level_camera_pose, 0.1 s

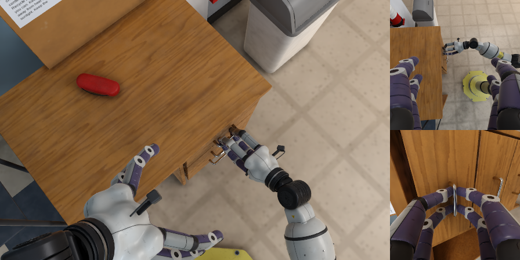R 139 1309 338, -59 42 69, 28 91 -32, 2, tips 29 -13 235, 29 14 235, -29 14 235, -29 -14 235. L -43 771 59, 48 81 34, 60 -1 -80, 202, tips 29 117 235, 29 -117 234, -29 -117 234, -29 117 234. Camera 1396, 0 96 27, 100 0 0
R535827334441542569528591468002t500500500i500500500m500500500r500500500 L489693265548581534560499420202t500500500i500500500m500500500r500500500

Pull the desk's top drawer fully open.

R535827334441542569528591468000t500499499i500495500m500495500r500505500
